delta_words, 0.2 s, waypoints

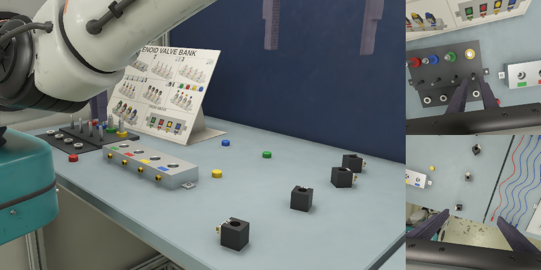R 159 30 566, 0 100 0, 80 0 -61, 128. L -295 264 1090, 0 100 0, 70 0 -72, 30. Base. Camera 339, 0 28 96, 100 -1 0

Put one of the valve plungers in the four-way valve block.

R left 1 up 1 L right 2 down 6 away 2 tipaway 0 close 1 B500500499
